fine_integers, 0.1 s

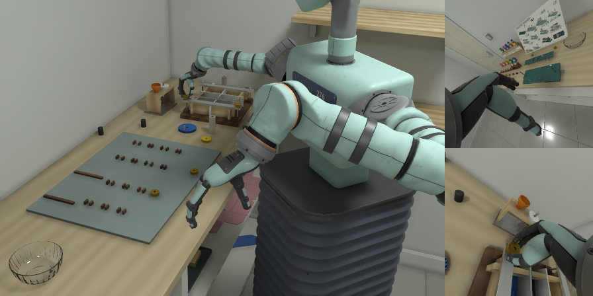R 121 -799 90, 4 4 -100, 42 -91 -2, 20, tips 13 22 104, 20 55 105, 5 53 105. L 484 314 361, 0 0 -100, -100 0 0, 81, tips 13 10 103, 18 -89 104, 3 -90 105. Base. Camera 754 893 828, -38 -79 -48, -91 42 2
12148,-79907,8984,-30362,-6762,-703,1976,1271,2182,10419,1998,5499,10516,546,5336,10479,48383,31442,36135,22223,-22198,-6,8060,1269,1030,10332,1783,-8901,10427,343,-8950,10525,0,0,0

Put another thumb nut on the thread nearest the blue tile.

12156,-79915,9092,-30897,-3585,-663,495,1409,3284,10118,1903,4748,10316,545,5138,10478,48383,31458,36132,22221,-22194,8,8060,1269,1029,10332,1783,-8901,10427,343,-8950,10525,-12,-8,-2
